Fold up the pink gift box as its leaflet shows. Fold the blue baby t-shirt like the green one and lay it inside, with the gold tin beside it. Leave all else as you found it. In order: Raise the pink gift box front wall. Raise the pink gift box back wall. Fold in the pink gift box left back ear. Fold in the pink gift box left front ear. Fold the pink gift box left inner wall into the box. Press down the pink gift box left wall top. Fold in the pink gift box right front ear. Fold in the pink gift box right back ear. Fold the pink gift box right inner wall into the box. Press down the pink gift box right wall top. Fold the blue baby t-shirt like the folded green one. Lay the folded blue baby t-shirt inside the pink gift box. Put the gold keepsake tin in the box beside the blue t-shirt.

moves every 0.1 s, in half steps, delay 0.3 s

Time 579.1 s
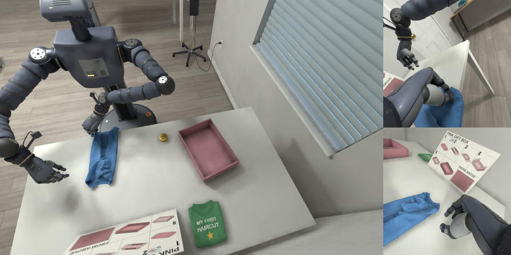C558 R368701311526595518565497424009t515529624i515564625m506543574r490540566l478539560e282675373 L376716372487598486564519574000t515463626i517450625m506455563r490458556l478459551e477656406

L517504512491526513500
L515506508490524516500
L515508508489524518500
L515510508490524520500
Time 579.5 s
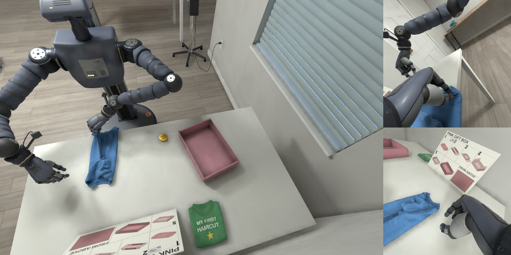C558 R368701311526595518565497424009t515529624i515564625m506543574r490540566l478539560e282675373 L378716375475595481576531558000t515463626i517450625m506455563r490457556l478459551e486658413

L515510508491522518500
L512508507493518514500
L509506505496512511500
L505504502498506505500
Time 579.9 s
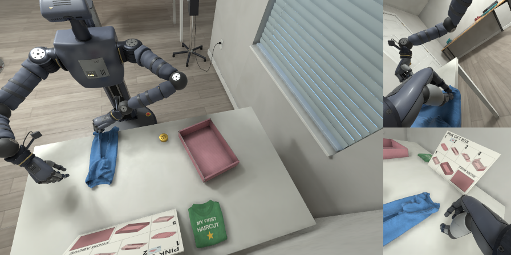C558 R368701311526595518565497424009t515529624i515564625m506543574r490540566l478539560e282675373 L382718377458588480580547538000t515463626i517450625m506455563r490457556l478459551e492661420

hold
hold
hold
hold
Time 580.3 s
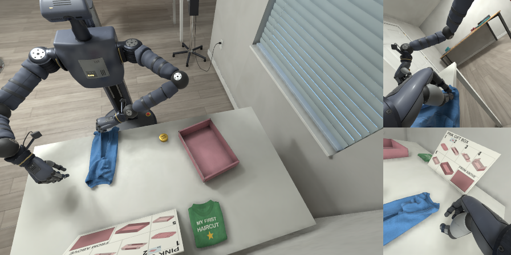C558 R368701311526595518565497424009t515529624i515564625m506543574r490540566l478539560e282675373 L383719378451585481579553531000t515463626i517450625m506455563r490457556l478459551e494662423

L498500501
L497500499
hold
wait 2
L499502503t502479492i503517492m500500501
